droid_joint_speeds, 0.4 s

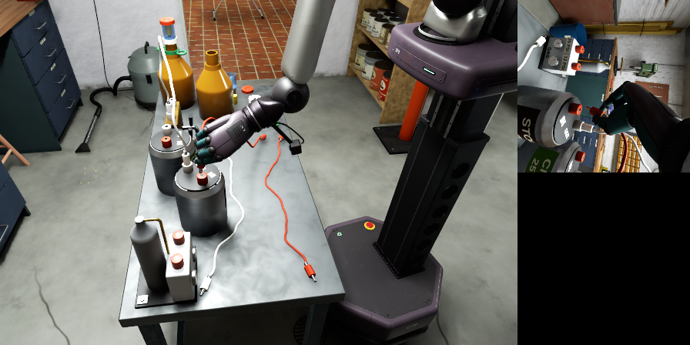R joints 2 62 14 99 15 -45 -80, 676 48 239, 56 -53 -63, 72 69 6, 4, tips 22 33 124, 16 58 126, 7 45 63, -10 44 55, -22 42 51. Torso joints 896. Base. Camera 754 671 726, -24 -72 -65, -95 32 0

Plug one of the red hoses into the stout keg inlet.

[-0.04, -0.01, -0.03, -0.01, 0.06, 0.04, -0.06, 1.00, -0.010, -0.046, 0.028, -0.010, 0.043, 0.030, 0.000, 0.000, -0.003, 0.000, 0.000, 0.000, 0.000, 0.000, 0.000, 0.000, 0.000, 0.000, 0.000]
